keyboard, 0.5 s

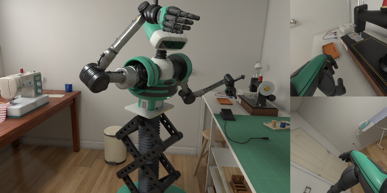R 152 -65 761, 92 20 -34, -36 9 -93, 96, tips 15 -12 123, 21 106 124, 4 106 125, -13 107 122, -28 104 102. L 726 455 1763, 38 92 -4, -12 1 -99, 18, tips 17 -24 106, 17 -70 108, 6 -44 74, -10 -40 66, -22 -39 60. Base. Camera 555, 0 25 97, 100 -1 0

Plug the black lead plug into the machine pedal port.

B 35 -78 0.0
